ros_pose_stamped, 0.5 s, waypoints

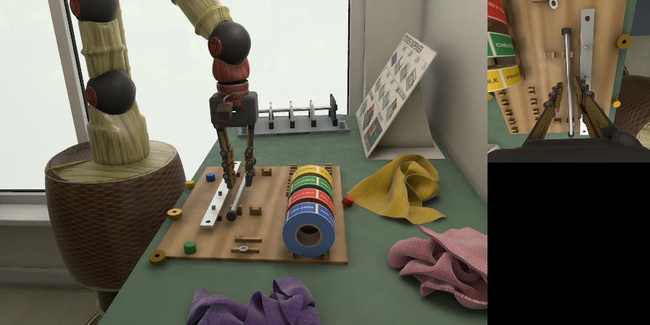R 437 -225 63, 0 0 -100, -100 -8 0, 24. Camera 690 -1101 450, -25 90 -36, 97 24 -7
pose: {position: {x: 0.4369, y: -0.2252, z: 0.0631}, orientation: {x: 0.737, y: -0.676, z: 0.000, w: 0.001}}
gripper: {position: 0.0242}

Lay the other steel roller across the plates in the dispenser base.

pose: {position: {x: 0.4366, y: -0.2258, z: 0.0383}, orientation: {x: 0.734, y: -0.680, z: -0.001, w: 0.001}}
